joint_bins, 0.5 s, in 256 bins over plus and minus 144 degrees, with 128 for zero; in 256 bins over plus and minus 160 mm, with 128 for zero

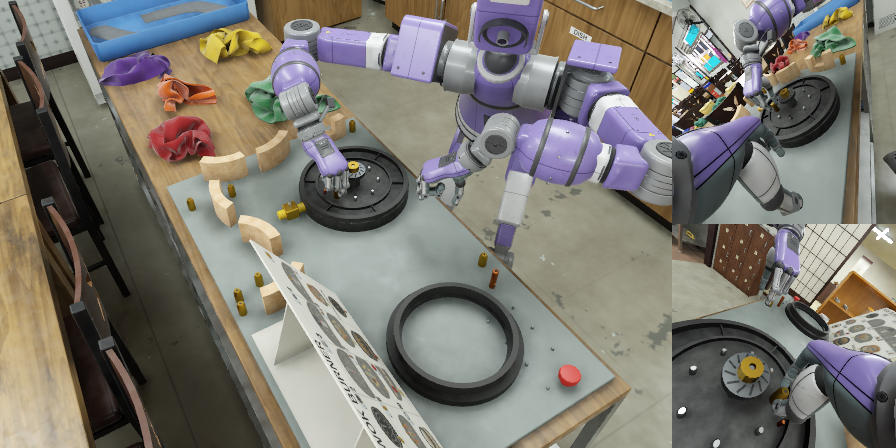R joints 68 90 -28 122 112 -59 -33, 427 -274 68, 1 3 -100, 50 87 3, 8, tips 15 32 124, 16 63 125, 7 45 63, -10 43 56. L joints 134 36 -86 125 92 -58 11, 399 -37 104, 1 2 -100, -17 99 1, 38, tips 15 -9 124, 15 -82 125, 6 -43 74, -10 -40 66. Torso joints 257. Base. Camera 1280 175 967, -61 -32 -73, -43 90 -4

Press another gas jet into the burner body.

132 131 131 124 131 123 130 49 128 120 128 128 132 128 128 126 136 128 125 135 128 136 127 130 125 127 134 56 128 121 127 129 137 127 128 128 127 128 128 128 129 128 128 128
